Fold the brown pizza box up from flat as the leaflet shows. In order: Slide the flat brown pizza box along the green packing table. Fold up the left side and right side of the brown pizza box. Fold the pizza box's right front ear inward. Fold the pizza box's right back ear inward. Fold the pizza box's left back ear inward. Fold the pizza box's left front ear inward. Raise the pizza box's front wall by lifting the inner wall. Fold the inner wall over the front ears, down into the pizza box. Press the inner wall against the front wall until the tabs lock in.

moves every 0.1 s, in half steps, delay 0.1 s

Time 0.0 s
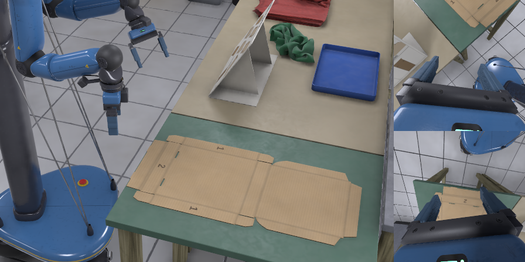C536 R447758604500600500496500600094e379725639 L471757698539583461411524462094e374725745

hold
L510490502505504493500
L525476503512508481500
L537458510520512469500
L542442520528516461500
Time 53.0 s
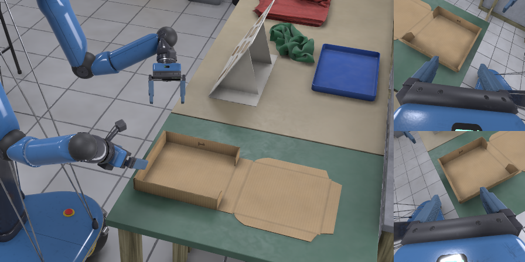C536 R463766574546564561580501439094e374759577 L485766646504564424400500495094e409759693

done
